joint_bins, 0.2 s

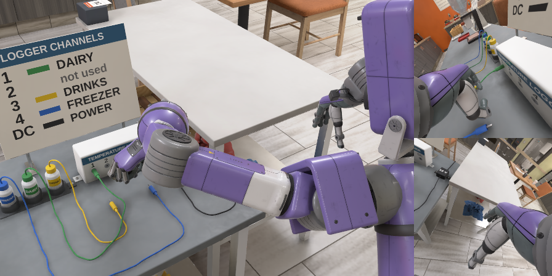R joints 151 20 -75 128 -87 104 -73, 375 18 190, -12 0 -99, 99 0 -12, 96, tips 15 -12 123, 21 106 124, 4 106 125, -13 107 122. L joints -9 116 31 93 72 -89 133, 511 530 48, 14 5 -99, 30 -96 -1, 14, tips 17 -26 106, 18 -67 108, 6 -44 74, -10 -40 66. Torso joints 230. Base. Camera -419 594 844, 77 -24 -59, -29 -96 1

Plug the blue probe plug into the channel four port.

128 128 128 128 128 128 128 255 128 128 128 128 128 128 128 128 128 128 128 128 132 126 127 157 127 119 151 38 128 128 128 128 128 128 128 128 128 128 128 128 128 128 128 128
